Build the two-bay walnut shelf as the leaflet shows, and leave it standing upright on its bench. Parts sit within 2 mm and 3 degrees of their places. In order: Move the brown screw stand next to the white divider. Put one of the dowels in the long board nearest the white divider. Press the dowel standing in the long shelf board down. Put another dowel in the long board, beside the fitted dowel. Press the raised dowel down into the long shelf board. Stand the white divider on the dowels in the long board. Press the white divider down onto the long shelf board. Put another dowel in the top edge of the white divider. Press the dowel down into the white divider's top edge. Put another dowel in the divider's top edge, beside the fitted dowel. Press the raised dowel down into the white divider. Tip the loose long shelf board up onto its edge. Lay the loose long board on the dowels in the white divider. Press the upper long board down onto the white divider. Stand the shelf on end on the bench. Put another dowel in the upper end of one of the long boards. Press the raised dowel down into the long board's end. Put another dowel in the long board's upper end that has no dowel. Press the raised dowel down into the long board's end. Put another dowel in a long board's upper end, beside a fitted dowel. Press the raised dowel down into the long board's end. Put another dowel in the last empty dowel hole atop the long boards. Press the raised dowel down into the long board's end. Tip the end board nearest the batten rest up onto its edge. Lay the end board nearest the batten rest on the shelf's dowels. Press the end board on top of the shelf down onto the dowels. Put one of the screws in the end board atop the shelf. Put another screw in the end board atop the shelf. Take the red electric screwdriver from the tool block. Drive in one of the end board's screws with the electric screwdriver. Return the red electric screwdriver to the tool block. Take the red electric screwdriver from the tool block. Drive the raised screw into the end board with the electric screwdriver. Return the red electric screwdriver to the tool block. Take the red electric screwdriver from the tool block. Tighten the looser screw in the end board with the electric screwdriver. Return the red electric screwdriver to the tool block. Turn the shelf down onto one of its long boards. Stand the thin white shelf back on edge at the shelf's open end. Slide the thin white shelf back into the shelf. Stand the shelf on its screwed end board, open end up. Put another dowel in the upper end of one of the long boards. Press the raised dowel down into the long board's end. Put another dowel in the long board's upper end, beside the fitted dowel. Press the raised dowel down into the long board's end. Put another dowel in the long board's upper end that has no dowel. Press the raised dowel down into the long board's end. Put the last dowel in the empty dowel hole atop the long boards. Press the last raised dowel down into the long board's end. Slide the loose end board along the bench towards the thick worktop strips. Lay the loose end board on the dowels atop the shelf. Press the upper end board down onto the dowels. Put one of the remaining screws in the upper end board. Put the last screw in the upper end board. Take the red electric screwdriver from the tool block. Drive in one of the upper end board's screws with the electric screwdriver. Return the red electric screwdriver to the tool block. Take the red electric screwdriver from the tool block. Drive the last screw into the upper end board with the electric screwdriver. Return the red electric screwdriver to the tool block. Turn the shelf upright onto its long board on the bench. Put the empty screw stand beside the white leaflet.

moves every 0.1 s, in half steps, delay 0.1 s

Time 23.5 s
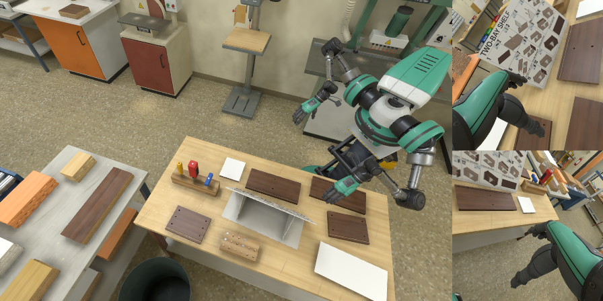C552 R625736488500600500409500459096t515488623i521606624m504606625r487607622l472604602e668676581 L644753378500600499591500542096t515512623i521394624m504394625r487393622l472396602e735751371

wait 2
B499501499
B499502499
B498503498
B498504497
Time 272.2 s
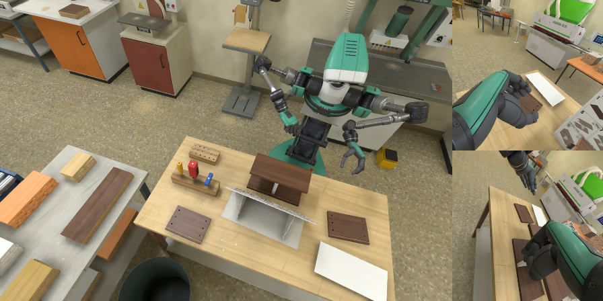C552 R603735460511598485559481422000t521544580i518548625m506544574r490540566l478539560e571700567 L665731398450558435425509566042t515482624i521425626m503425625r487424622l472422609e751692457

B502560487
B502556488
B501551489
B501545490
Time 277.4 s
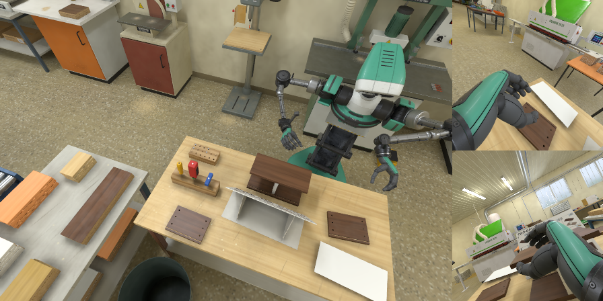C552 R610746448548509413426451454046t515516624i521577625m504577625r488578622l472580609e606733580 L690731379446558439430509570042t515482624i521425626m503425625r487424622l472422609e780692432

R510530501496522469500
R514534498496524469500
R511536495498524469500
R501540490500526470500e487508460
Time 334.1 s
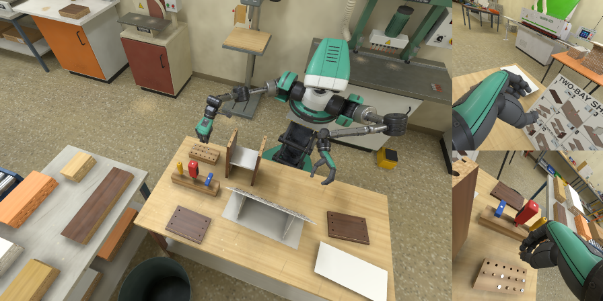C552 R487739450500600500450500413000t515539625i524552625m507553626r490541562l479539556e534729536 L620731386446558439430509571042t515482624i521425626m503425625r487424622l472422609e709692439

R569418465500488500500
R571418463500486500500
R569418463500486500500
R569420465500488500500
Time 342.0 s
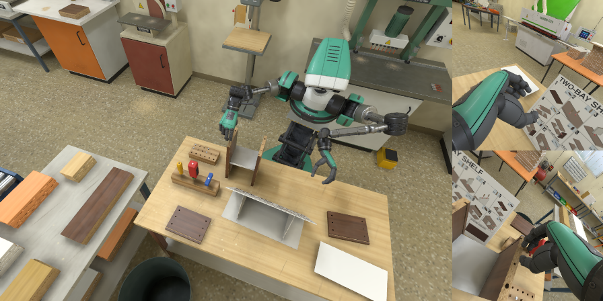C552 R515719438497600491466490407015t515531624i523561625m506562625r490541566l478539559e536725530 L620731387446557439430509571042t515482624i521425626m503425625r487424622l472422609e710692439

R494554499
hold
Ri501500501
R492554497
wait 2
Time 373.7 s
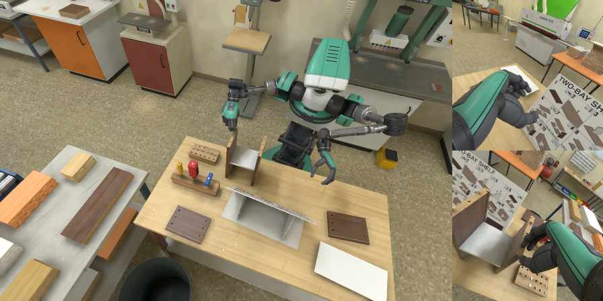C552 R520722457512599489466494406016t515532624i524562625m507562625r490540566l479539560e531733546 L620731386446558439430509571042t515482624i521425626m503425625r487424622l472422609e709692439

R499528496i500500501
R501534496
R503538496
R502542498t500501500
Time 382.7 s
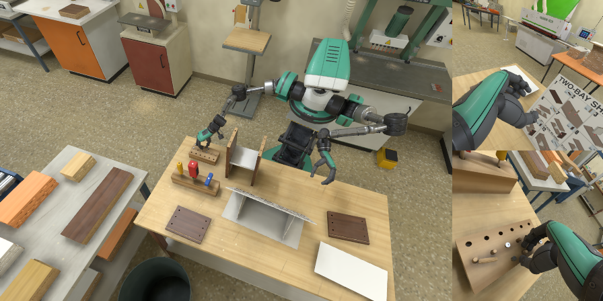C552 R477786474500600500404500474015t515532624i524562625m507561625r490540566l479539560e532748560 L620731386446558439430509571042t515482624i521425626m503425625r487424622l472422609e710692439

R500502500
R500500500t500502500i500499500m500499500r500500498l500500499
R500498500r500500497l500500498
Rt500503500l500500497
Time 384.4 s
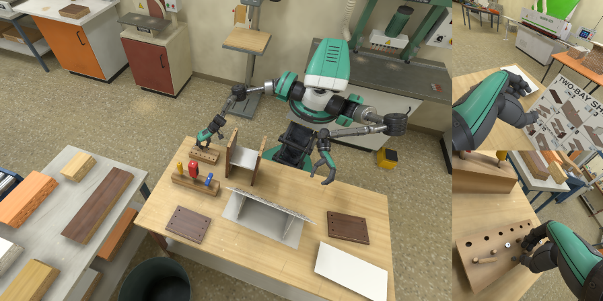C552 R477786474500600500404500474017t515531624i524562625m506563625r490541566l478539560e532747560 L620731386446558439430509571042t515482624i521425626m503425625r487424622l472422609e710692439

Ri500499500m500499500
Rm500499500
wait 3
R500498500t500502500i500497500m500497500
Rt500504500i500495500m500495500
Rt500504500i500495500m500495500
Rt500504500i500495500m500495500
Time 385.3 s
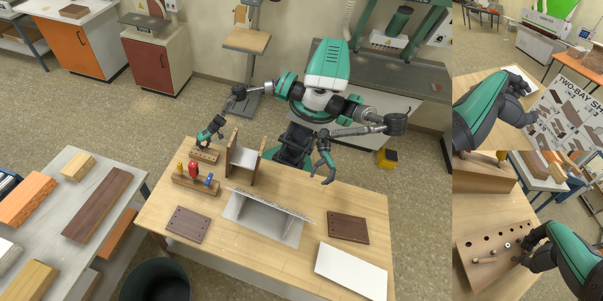C552 R477786474500600500404500474010t515534624i524558625m507559625r490541566l478539560e532747560 L620731386446558439430509571042t515482624i521425626m503425625r487424622l472422609e710692439

Rt500504500i500495500m500495500
Rt500504500i500494500m500495500
Rt500504500m500495500
Rt500501499i499498499m500499499
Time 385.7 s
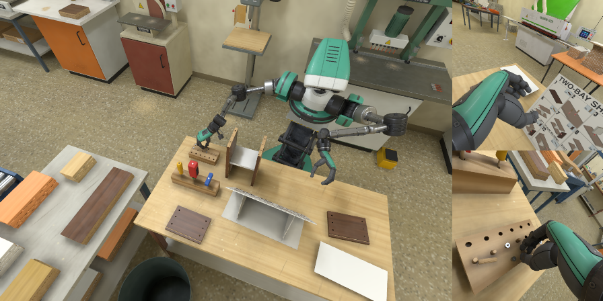C552 R477786474500600500404500474001t515537624i524553626m507553626r490541566l478539560e532747560 L620731386446558439430509571042t515482624i521425626m503425625r487424622l472422609e710692439

Rt500503499m500499499r500500498l501500498
Rt500505499i499497499m499497499r500500497
Rl501500497
Rr500500498
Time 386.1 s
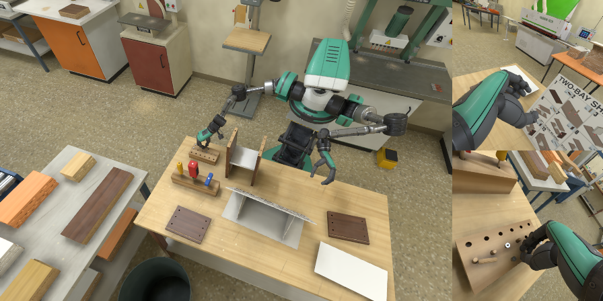C552 R477786474500600500404500474000t515538624i524552626m506552626r490540564l479539558e532747560 L620731386446558439430509571042t515482624i521425626m503425625r487424622l472422609e710692439

hold
R500496502
R500484502
R500466500
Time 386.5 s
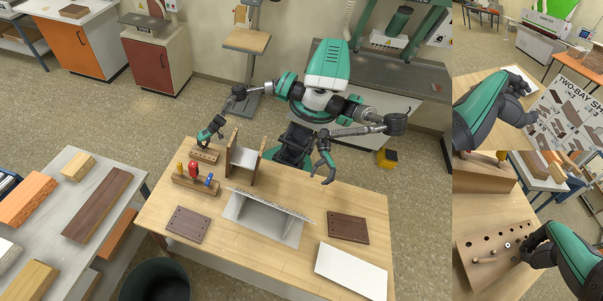C552 R476785475500600500404500474000t515539625i524551626m506551626r490540562l479539556e532747560 L620731386446558439430509571042t515482624i521425626m503425625r487424622l472422609e710692439

R502448500r500501499l500501499e496480497
R502434498500498500500
R504414499500492500500
R508400497500488500500
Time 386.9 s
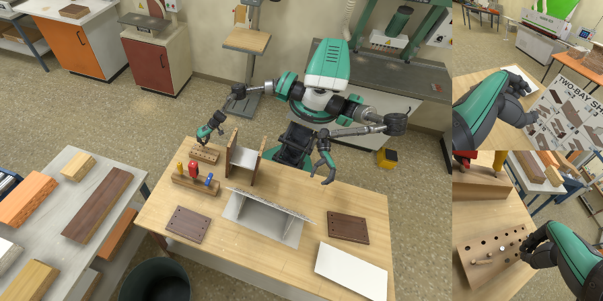C552 R477774474500600500404500473000t515539625i524551626m506551626r491541562l479540556e531743559 L620731386446558439430509571042t515482624i521425626m503425625r487424622l472422609e710692439

R511390495500484500500
R511390495500482500500
R511390495500482500500
R511390495500482500500
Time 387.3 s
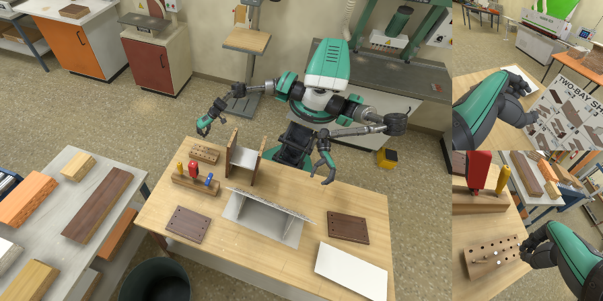C552 R479751473500600500408500461000t515539625i524551626m506551626r491541562l479540556e531737555 L620731386446558439430509571042t515482624i521425626m503425625r487424622l472422609e709692439

R511390495500482500500e500454470
R513390496500480500500
R515390494500480500500
R521392491500480500500
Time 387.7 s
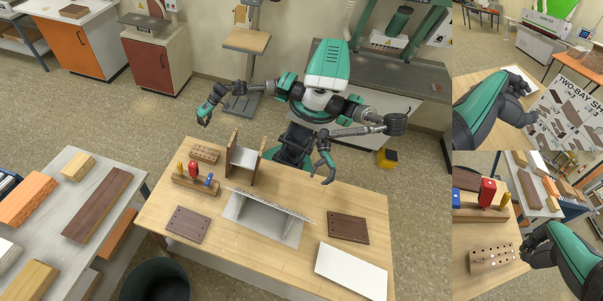C552 R481727472500600500414500449000t515539625i524551626m506551626r491541562l479540556e531726547 L620731386446558439430509571042t515482624i521425626m503425625r487424622l472422609e710692439

R534398484500478500500
R547410478500472502500
R564438470500468502500
R575468468500466500500
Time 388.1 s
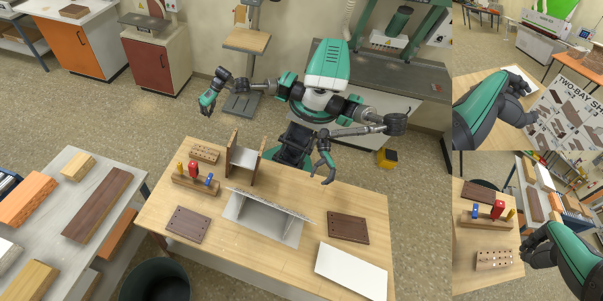C552 R489707468500600500425499434000t515539625i524551626m506551626r491541562l479540556e534717539 L620731386446558439430509571042t515482624i521425626m503425625r487424622l472422609e710692439

R579488464500464500500
R582498462500462500500e502502488
R584500463500464498500
R581500464500464498500
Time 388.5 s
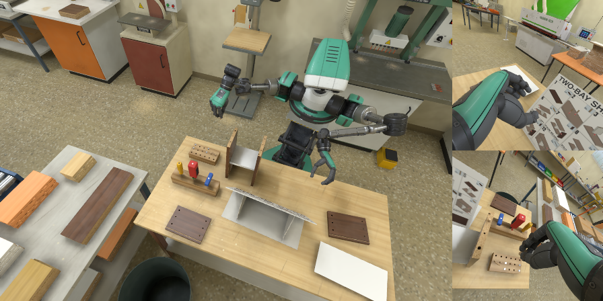C552 R506705460499600500445500416000t515539625i524551626m506551626r491541562l479540556e535718536 L619731386446558439430509571042t515482624i521425626m503425625r487424622l472422609e710692439

R575508466500466500500
R564520472500472500500
R539536483500484498500
R513542494498494498500
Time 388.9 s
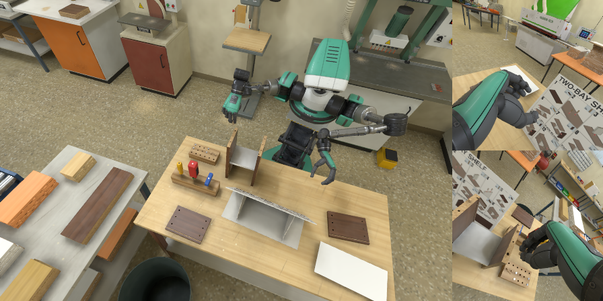C552 R521708454499600500465500406000t515539625i524551626m506551626r491541562l479540556e535722533 L620731386446558439430509571042t515482624i521425626m503425625r487424622l472422609e710692439

R500528500
R500510502
hold
hold
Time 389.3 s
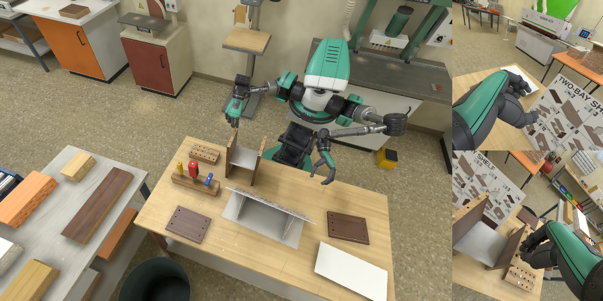C552 R522713453500600499466499406000t515539625i524551626m506551626r491541562l479540556e534725535 L619731386446558439430509571042t515482624i521425626m503425625r487424622l472422609e710692439

R501508504496500499500
R503518506492500501500
R501518506
R498512502
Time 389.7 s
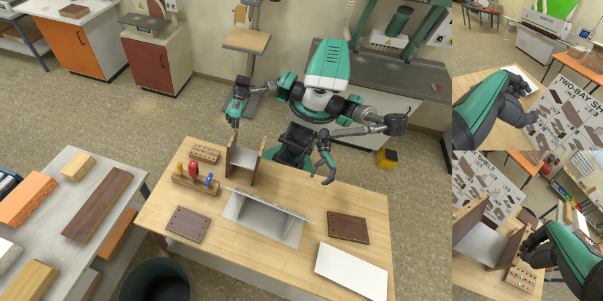C552 R522715454499600496466496406000t515539625i524551626m506551626r491541562l479540556e533728538 L620731386446558439430509571042t515482624i521425626m503425625r487424622l472422609e710692439

R498510500
R500510500
R500506500
hold
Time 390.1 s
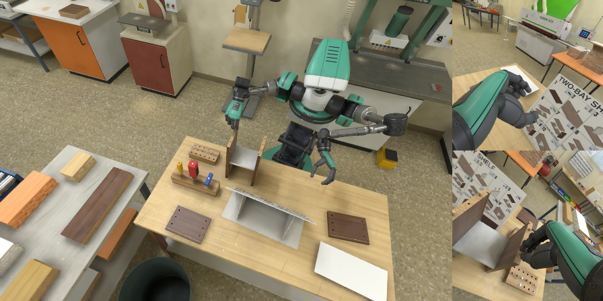C552 R522717454499600496466496406000t515539625i524551626m506551626r491541562l479540556e533729539 L620731386446558439430509571042t515482624i521425626m503425625r487424622l472422609e710692439

hold
hold
Rt500502499i499499499m500500499
Rt500499500i500503500m501504500r499500502l500500502
Rt500494500i500509500m501509500l500499503
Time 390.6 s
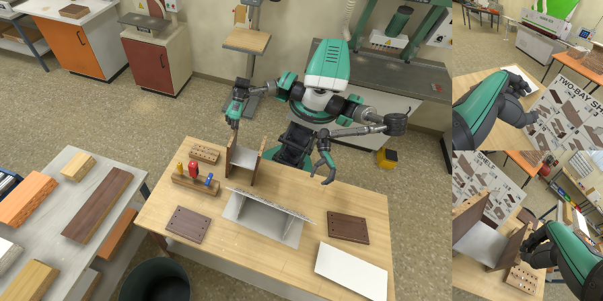C552 R522717454499600496466496406000t515539624i524551625m506551625r491541562l479540556e533729539 L620731386446558439430509571042t515482624i521425626m503425625r487424622l472422609e710692439

Rt500493500i500510500m501510500l500499504
Ri500509500m500509500r500500502
Ri500504500m500504500
Ri500501500
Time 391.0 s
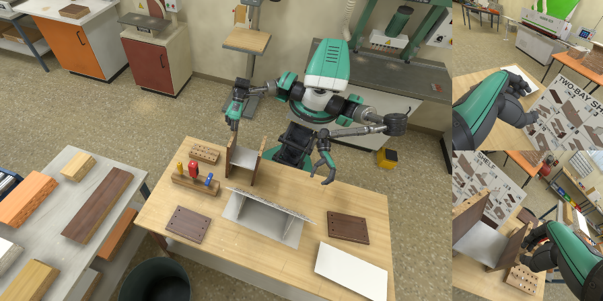C552 R522718454499600496466496406015t515532624i524562625m507562625r490541564l479539560e533729539 L620731386446558439430509571042t515482624i521425626m503425625r487424622l472422609e710692439

Rm500499500r500499501
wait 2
R500490502
R500474502
R499472510
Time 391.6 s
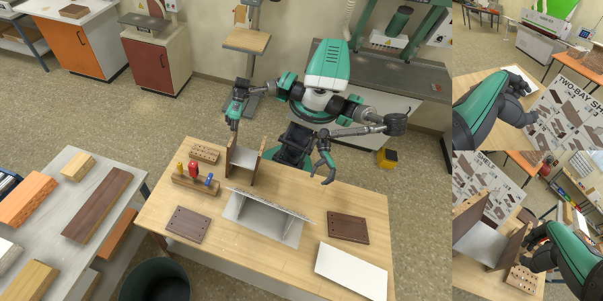C552 R522716454499600496466496406015t515532624i524562625m506562625r490540566l479539560e533728538 L620731386446558439430509571042t515482624i521425626m503425625r487424622l472422609e710692439

R495486522
R493504523
R494518513
R497524504
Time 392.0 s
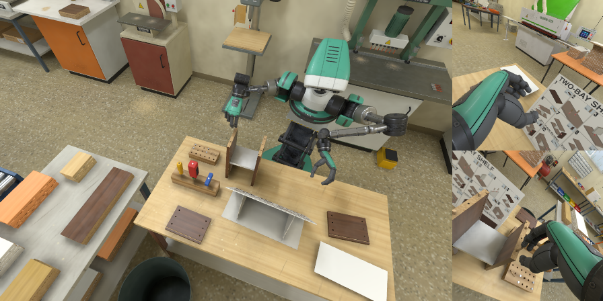C552 R521714458499600495466496406016t515532624i524563626m506562625r490540566l479539560e532728541 L620731386446558439430509571042t515482624i521425626m503425625r487424622l472422609e710692439

R500530500
R498536500i500498500
R496540499i500498500
R496542497
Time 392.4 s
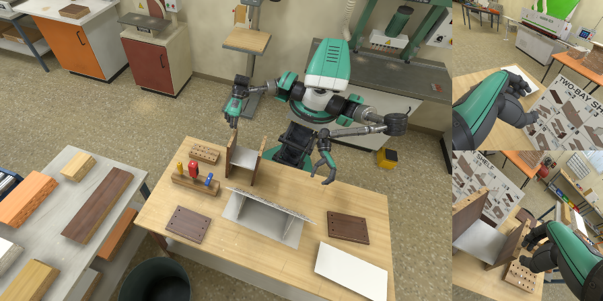C552 R521717458499600493466493406016t515532624i524563625m506562625r490540566l479539560e532731543 L620731386446557439430509571042t515482624i521425626m503425625r487424622l472422609e710692439

R496544497
R496542497
R496540499i500501502
hold
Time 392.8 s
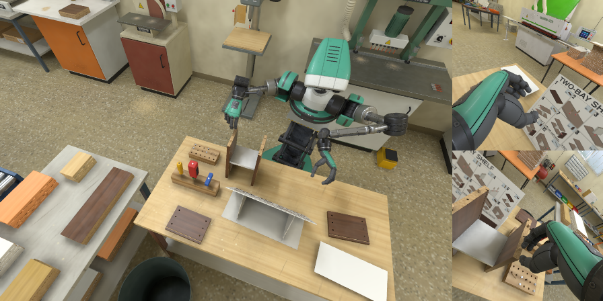C552 R521718457499600492466492406013t515532624i523558623m506562625r490540566l479539560e532732543 L620731386446557439430509571042t515482624i521425626m503425625r487424622l472422609e710692439

Ri501505503
Ri501507503
Ri502509504
R492540497i502510504
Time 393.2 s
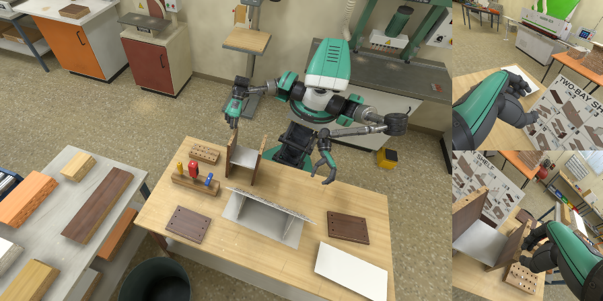C552 R521718458499600492466492406013t515532624i523557623m506562625r490540566l479539560e532732543 L620731387446557439430509571042t515482624i521425626m503425625r487424622l472422609e710692439

R491544495i502510504
R493544495i501508503e498508512
R496546497
R496546497
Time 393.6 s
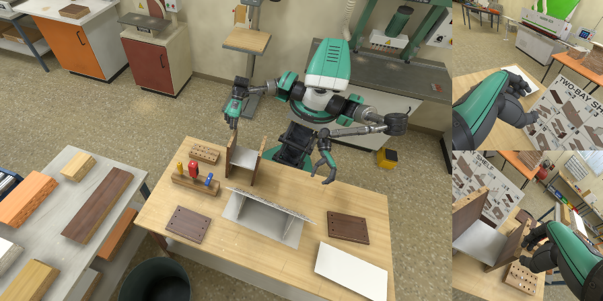C552 R521718457499600491466491406015t515532624i524562626m506562625r490540566l479539560e532731545 L620731387446557439430509571042t515482624i521425626m503425625r487424622l472422609e710692439

R496548497i501506502
R494548497
R492548497i501505502
Ri501504502
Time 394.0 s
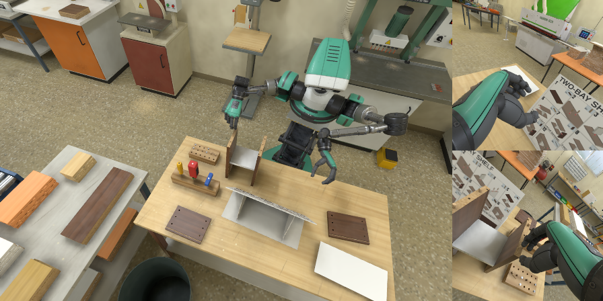C552 R521718458499600491466491406016t515532624i524563626m506562625r490540566l479539560e531732545 L620731387446557439430509571042t515482624i521425626m503425625r487424622l472422609e709692439

R493548495
Ri501503501
hold
R495548495
R495548495i501503502
hold
Ri501502502
hold
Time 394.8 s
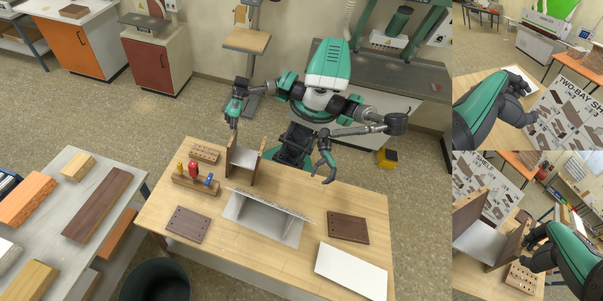C552 R521719458499600490466490406016t515532624i524563626m506562625r490540566l479539560e531732545 L620731387446557439430509571042t515482624i521425626m503425625r487424622l472422609e709692439

R493550495
hold
R495550495
R497550496
R496550497
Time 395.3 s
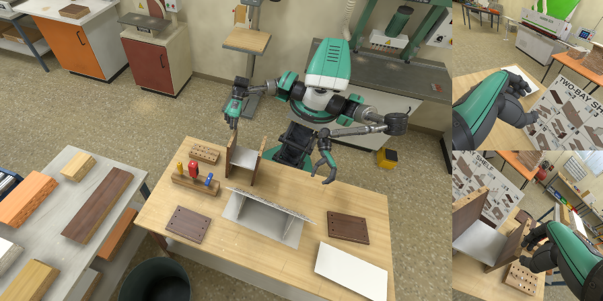C552 R521719457499600490466490406015t515532624i524562626m506562625r490540566l479539560e531732545 L620731387446557439430509571042t515482624i521425626m503425625r487424622l472422609e710692439

hold
R494550497
Ri500502501
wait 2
R495526495i501501501
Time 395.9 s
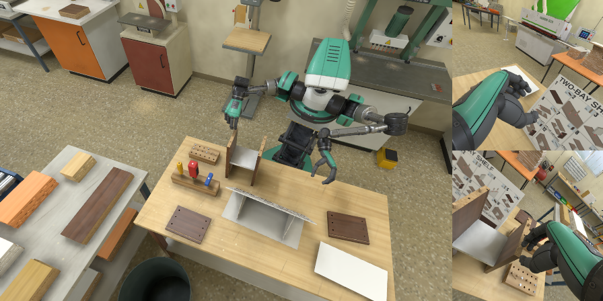C552 R521719458499600490466490406016t515532624i524563625m506562625r490540566l479539560e531732545 L620731387446557439430509571042t515482624i521425626m503425625r487424622l472422609e710692439

R496500497
R496466497
R500432500i500501500
R506424503i499499499
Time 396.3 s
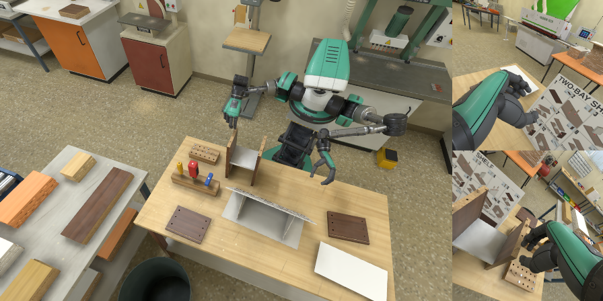C552 R520712457500600495466495406016t515532624i525564626m506562625r490540566l479539560e533726540 L619731386446558439430509571042t515482624i521425626m503425625r487424622l472422609e710692439

R506440503i499498499
R500470500
R498492498500500500500
R498502498
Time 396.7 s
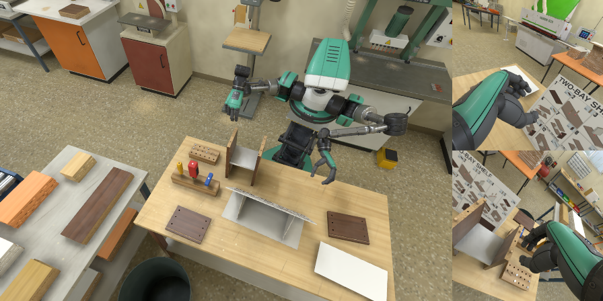C552 R521704458500600496466496406015t515532624i524562625m506562625r490540566l479539560e534721536 L620731386446557439430509571042t515482624i521425626m503425625r487424622l472422609e710692439

hold
B500500501
B501502511
B501507528
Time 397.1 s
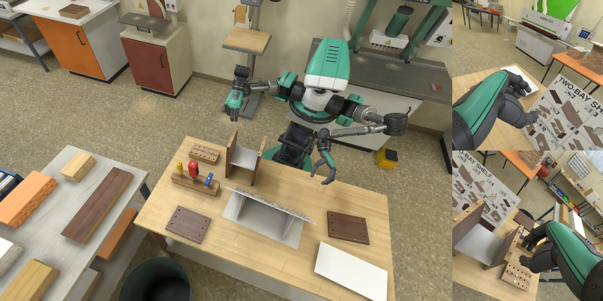C552 R522704456500600495468495406015t515532624i524562625m506562625r490540566l479539560e535721534 L621731386447558438429510570042t515482624i521425626m503425625r487424622l472422609e711692440

R503502496 B502512545
B502515554
B502515555
B501512548
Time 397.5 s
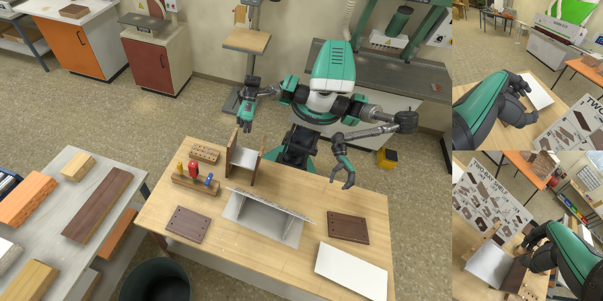C552 R541704433500600496482496402015t515532624i524562625m506562625r490540566l479539560e542721513 L650731378456558431420509559042t515482624i521425626m503425625r487424622l472422609e730692445

B501508532
B500503514
hold
hold
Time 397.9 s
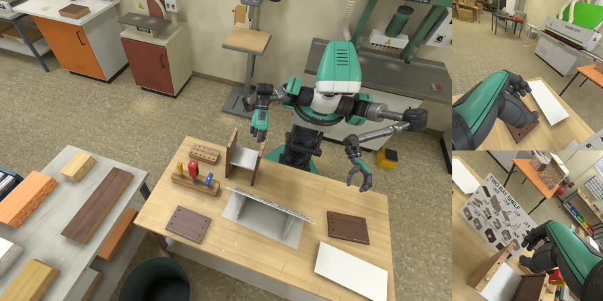C552 R549704426500600496487496401015t515532624i524562625m506562625r490540566l479539560e546721505 L661731377460558429416509554042t515482624i521425626m503425625r487424622l472422609e738692448

hold
hold
R502498500 L502500500t501499500i500498500
Lt520493500i501489500m500492502r500498500
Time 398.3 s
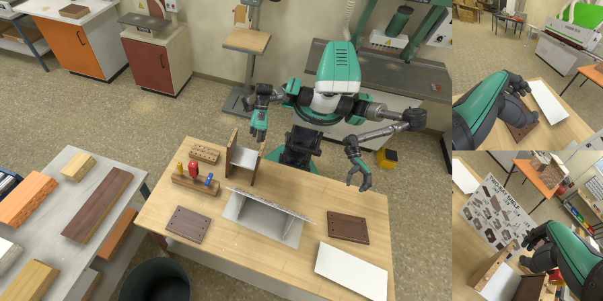C552 R549704425500600496487496401015t515532624i524562625m506562625r490540566l479539560e546721505 L661731377460558429416509554042t515482624i521425626m503425625r487424622l472422609e737692448

Lt544470491i502466495m500474503r499485501l498495500
Lt551449475i504444481m500441491r497460496l494482496
Lt531435459i505449475m501440482r496445485l491469488
Lt495439458i503467477m501453476r497455481l491465480
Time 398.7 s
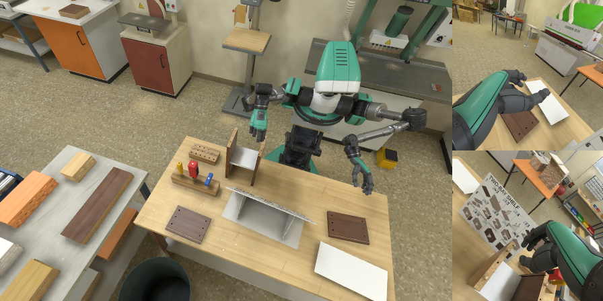C552 R549704426501600495487496401015t515532624i524562625m506562625r490540566l479539560e545721505 L661731377460558429416509554049t572434602i525370610m503370620r485385619l467404605e737692448

Lt487463473i502487487l494474481
Lt488484488i500499499m500497497r499490491l498491493
Lt498501502i495517515m500517512r500497497l499498498
Lt496516510i490548528m499557520r501524513l501513509
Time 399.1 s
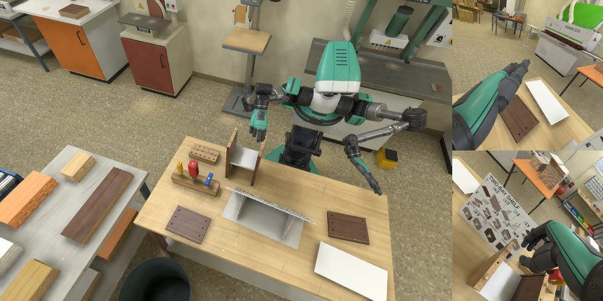C552 R549704426501600495487496401015t515532624i524562625m506562625r490540566l479539560e545721505 L661731377460558429416509554024t559398576i525363604m504356611r483360602l461381590e737692448

Lt488530513i491575524m501592493r504576510l507550514
Lt476541506i496574510m502584460r507594473l515576490
Lt469542495i500545499m502546454r506569452l514563463
Lt477530493i501516497m501512473r503525458l514529461
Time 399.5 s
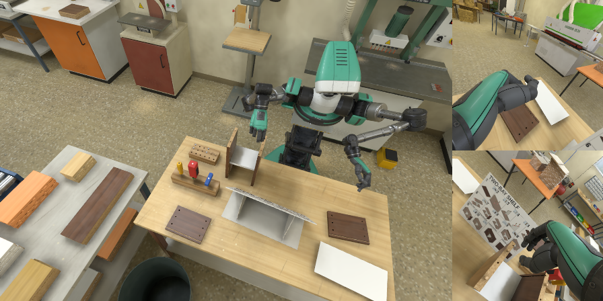C552 R549704426501600496487496401015t515532624i524562625m506562625r490540566l479539560e545721505 L661731377460558429416509554000t535439586i516445627m505455586r489457586l474457583e737692448

Lt488514495i500504499l505503479
Lt493503497i500501500m500501494r500500494l501501494
Rt501501500i500502500 Lt497502499i500502499r500499496l500500496
Rt520508499i501514502m500509503r500500502 Li500503499
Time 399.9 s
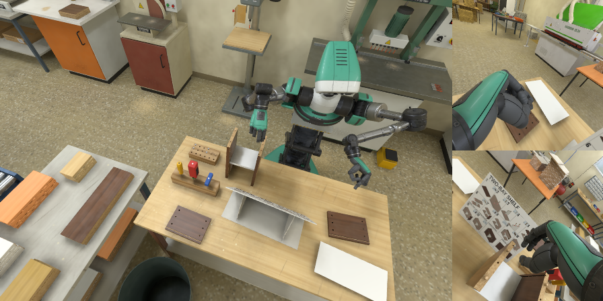C552 R549704426501600496487496401015t515532624i524562625m506562625r490540566l479539560e545721505 L661731377460558429416509554000t523454581i517451625m506457575r490460568l478462562e737692448

Rt542526489i503547496m500528506r499503524l501498507 Lt498502500m500500499
Rt548543473i503565483m499568494r496536552l495512534 Li500501500
Rt529553460i501560473m498577477r491589539l485549543
Rt498551459i500532480m498555475r494595510l477579518
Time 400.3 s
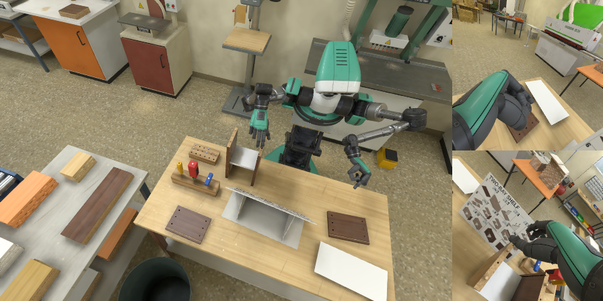C552 R549704426501600496487496401039t568572600i527627612m506626623r486576619l474551595e545721505 L661731377460558429416509554000t521456581i517452625m506457574r490460566l478461560e737692448

Rt490531474i500513489r497564483l483568494
Rt495509491i500505495m499509491l495536483
Rt499496504i495489510m499492506r500506495l502510492
Rt496482512i490456525m499451520r501473515l503491506
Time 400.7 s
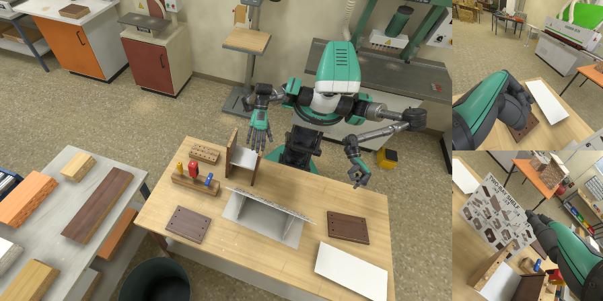C552 R549704426501600495487496401029t561600576i525638603m504649606r483640602l459619589e545721505 L661731377460558429416509554000t521456581i517452624m506457574r490460566l478461560e737692448

Rt485470513i492423525m500407502r504422509l509451514
Rt473459505i496425511m502409462r507405471l516424490
Rt468460494i500453499r506434451l514436466
Rt479472494i500483497r503478457l514471461
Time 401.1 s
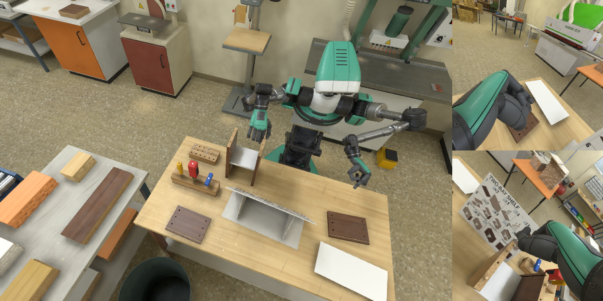C552 R549704426501600496487496401000t534559586i517555626m506545586r489542585l473543583e545721505 L661731377460558429416509554000t521456581i517452624m506457574r490460566l478461560e737692448

Rt488486495i500496499l505496479
Rt496496497i500497499m500500494r500500493l501499491
R506504497t497498498i500496499l501500496 L506504499500502498500
R526520487499502496500i500496499r500500499l500500498 L521520493504506497500e526520499
